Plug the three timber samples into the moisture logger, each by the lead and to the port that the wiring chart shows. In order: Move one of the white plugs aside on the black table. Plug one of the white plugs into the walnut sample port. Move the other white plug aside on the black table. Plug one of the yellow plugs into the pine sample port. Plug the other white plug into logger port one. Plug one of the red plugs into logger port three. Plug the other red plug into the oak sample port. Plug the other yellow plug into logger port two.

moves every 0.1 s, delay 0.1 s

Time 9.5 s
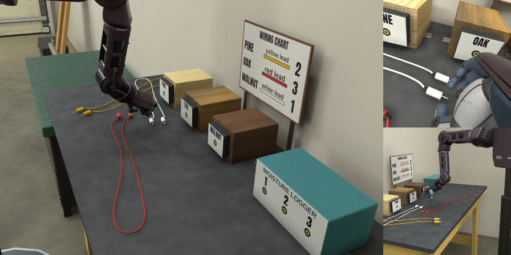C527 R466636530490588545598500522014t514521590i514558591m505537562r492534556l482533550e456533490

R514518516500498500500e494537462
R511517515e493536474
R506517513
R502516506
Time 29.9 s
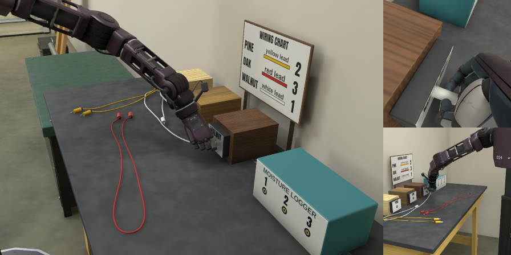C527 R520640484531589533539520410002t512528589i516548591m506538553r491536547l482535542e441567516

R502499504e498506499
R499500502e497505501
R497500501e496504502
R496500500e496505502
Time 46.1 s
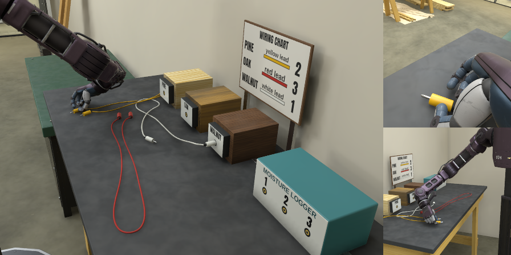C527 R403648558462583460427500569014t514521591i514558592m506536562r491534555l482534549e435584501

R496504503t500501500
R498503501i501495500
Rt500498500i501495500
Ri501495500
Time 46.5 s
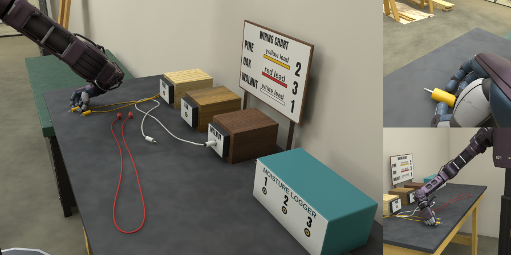C527 R402649559462583460427500569009t514522591i515553592m506536562r491534555l482533550e433585503

Ri501495500
Ri500495500
Ri500495500
Ri500495500
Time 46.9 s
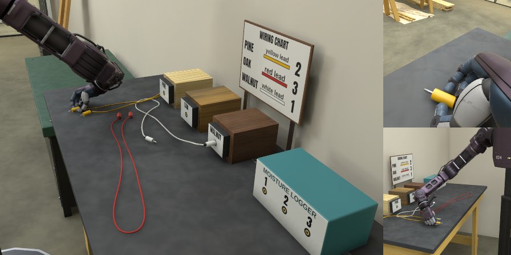C527 R402649559462583460427500569008t515521591i516547592m506536562r491534555l482533550e433585503

Rt500506498i501496497r500500499l500500499
R499499500t501513495i502491493m500500498r500500498l500500498
R499493500t501518492i503487489m500500497
R499486500r500500497l501500498
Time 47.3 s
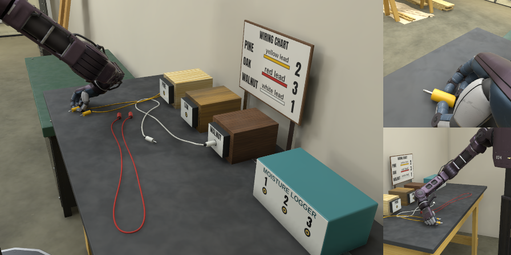C527 R402649559462583460427500569004t515525590i516545592m506536561r491533554l482533549e433585503

R499479499t502516492i503484489m500500497l501501498
R499473499m500500497r500500498
R499471500r500500498l500500498
R499474500
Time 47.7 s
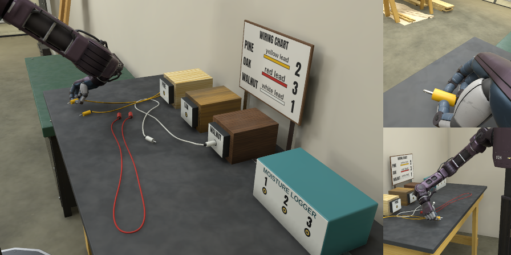C527 R402640559462584460428500569003t514526590i516546592m506536557r491533552l482534547e437581501

R499483500m500500497r500500498l500500498
hold
Rr500501498l500501498
hold
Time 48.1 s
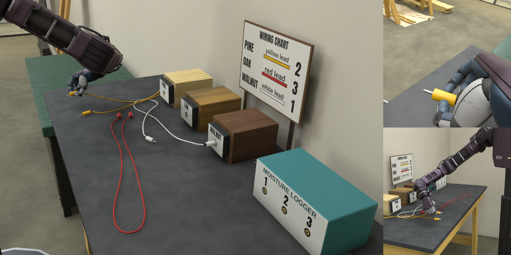C527 R402634559462583460427500569003t514526590i516546592m506536554r492533550l482534544e440578499

Rm500501499r500501498
R500499502500503500500
R502498505500509500500
R505498508499515499500
R508497511499521499500
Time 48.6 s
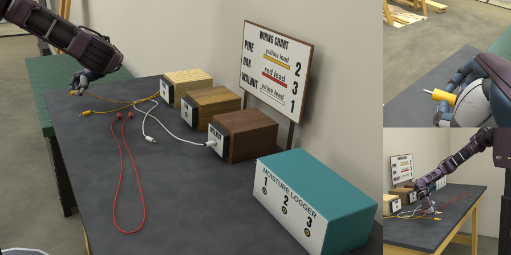C527 R402634560459583463433500575003t514526590i516546592m506537553r492534548l482534543e440578499

R509496514499526499500e509490487
R509496516499528499500
R509496516499528499500
R510496516499529499500
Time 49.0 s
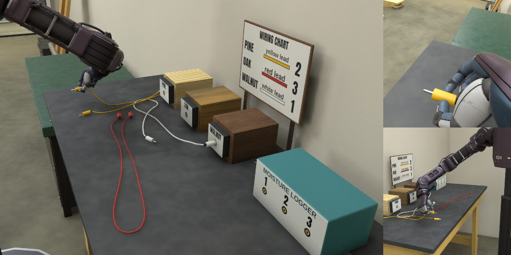C527 R406633567450583478464503593003t514526590i516546592m506537553r492534548l482534543e443575494

R510496516499529499500
R509496516499529499500
R508496515498529499500
R508496516499529500500
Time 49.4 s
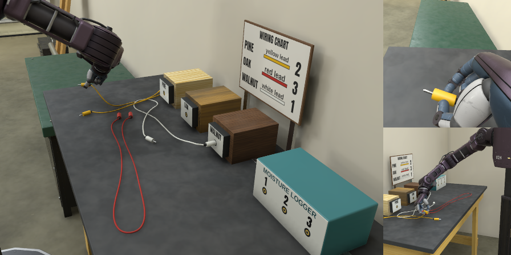C527 R410631574446584498504505600003t514526590i516546592m506537553r492534548l482534543e446571491

R508496515499529501500
R509496514499530501500
R510497513498530500500
R512498512498530500500
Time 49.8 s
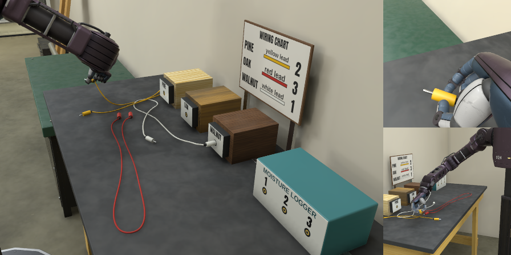C527 R414630580448584518542507590003t514526590i516546592m506537553r492534548l482534543e444573489

R512498510499530500500
R513499507499530500500
R513500506498530500500
R514501504498530501500
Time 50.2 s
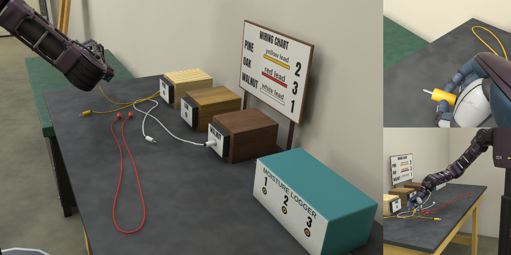C527 R420629585459584536575509565003t514526590i516546592m506537553r492534548l482534543e435586487

R514501503498529501500
R514501501499530501500
R515502499499530501500
R516503496498530501500
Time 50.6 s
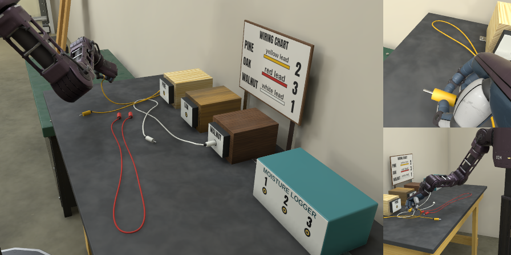C527 R427629586474583549595511530003t514526590i516546592m506537553r492534548l482534543e425595490

R516503495498527501500
R514501496500524501500e469516513
R513502495500520501500e444524516
R513505491499521501500e432524521
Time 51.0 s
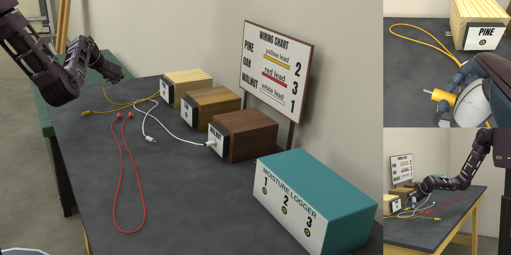C527 R434629585492583555599513495003t514526590i516546592m506537553r492534548l482534543e415601494

R515507487498524501500e436515526
R518507485498528502500e449505529
R521508484499529502500e461498530
R522508483500530502500e471494530
